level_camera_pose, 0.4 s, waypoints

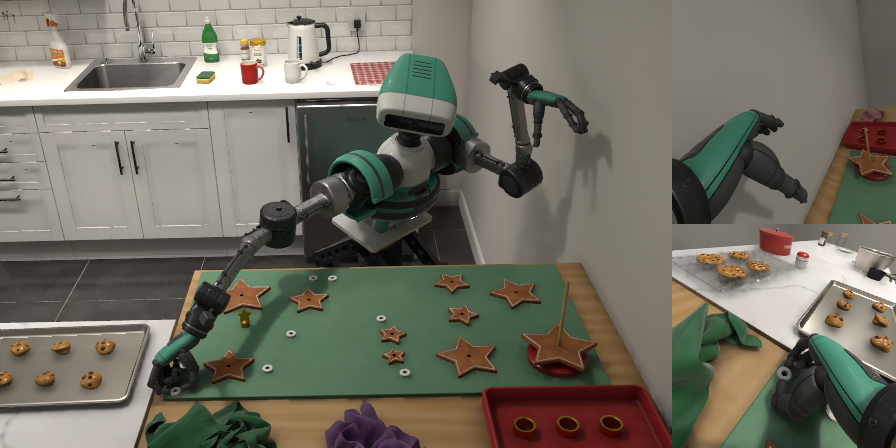R -377 1086 1211, 10 91 -41, -97 -1 -24, 10, tips 18 29 105, 18 64 107, 6 44 67, -9 40 59, -21 39 54. L 516 702 1675, 9 77 -63, -64 53 56, 96, tips 15 12 123, 21 -106 124, 4 -106 125, -12 -107 122, -28 -104 102. Base. Camera 1093, -1 49 87, 100 3 0
R406771553510591459403499476010t500500500i500500500m500500500r500500500l500500500 L629676669509577437436553556096t500500500i500500500m500500500r500500500l500500500 B500500500

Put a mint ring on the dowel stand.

R407768553510591459403499475006t500503500i501497500m500501497r500501499l500501499
